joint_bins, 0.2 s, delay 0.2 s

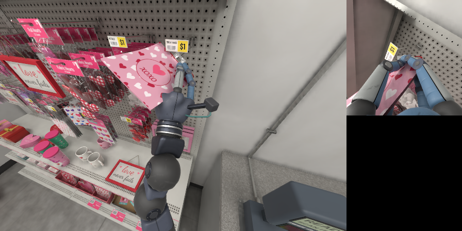R joints 4 44 116 33 -31 158, 548 -198 1577, 69 -52 50, 54 -10 -84, 0, tips 0 -8 148, 10 -10 149, 14 7 147, 5 6 140. Torso joints 516. Base. Camera 274 -39 1693, 66 -35 -66, -46 -89 0

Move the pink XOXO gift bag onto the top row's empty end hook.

138 123 122 108 141 134 0 128 128 128 128 128 128 128 128 128 128 128 128 128 128 128 128
